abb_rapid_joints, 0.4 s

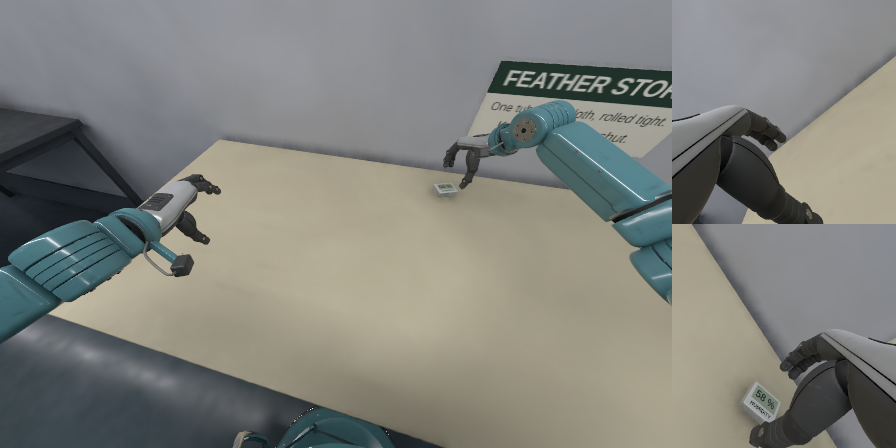R joints 78 44 -54 73 60 -62 13, 694 -327 899, 7 2 -100, 99 16 7, 71, tips 15 4 125, 21 91 125, 4 90 125. L joints 26 62 -21 144 15 -69 57, 502 263 936, 48 -2 -87, -87 5 -49, 90, tips 15 6 124, 21 -99 125, 4 -99 125. Torso joints 219. Base. Head 0 49. Camera 184 0 1269, 66 0 -75, 0 -100 0
T_ROB_R: MoveAbsJ [78.3,44.3,-54.2,72.7,59.6,-61.8,13.3], vmax, fine, tool0;
T_ROB_R: g_MoveTo 71.4;
T_ROB_R: Set_thumb [15.3,4.0,124.5];
T_ROB_R: Set_index [21.0,90.6,125.1];
T_ROB_R: Set_middle [4.3,90.2,125.3];
T_ROB_L: MoveAbsJ [26.3,62.3,-21.3,143.8,15.2,-69.3,57.4], vmax, fine, tool0;
T_ROB_L: g_MoveTo 90.3;
T_ROB_L: Set_thumb [15.0,6.2,124.2];
T_ROB_L: Set_index [21.5,-99.3,125.3];
T_ROB_L: Set_middle [3.7,-99.0,125.3];
Set_torso [218.7];
Set_base [0.0,0.0,0.0];
Set_head [0.1,48.8];

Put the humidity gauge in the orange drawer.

T_ROB_R: MoveAbsJ [79.7,36.6,-54.9,56.2,60.2,-57.4,4.8], vmax, fine, tool0;
T_ROB_R: g_MoveTo 71.2;
T_ROB_R: Set_thumb [15.4,3.6,124.5];
T_ROB_R: Set_index [20.9,90.1,125.1];
T_ROB_R: Set_middle [4.3,89.8,125.3];
T_ROB_L: MoveAbsJ [26.2,62.3,-21.3,143.8,15.2,-69.2,57.4], vmax, fine, tool0;
T_ROB_L: Set_thumb [15.0,6.1,124.2];
T_ROB_L: Set_index [21.4,-99.3,125.3];
T_ROB_L: Set_middle [3.7,-99.3,125.3];
Set_base [-0.1,0.0,0.0];
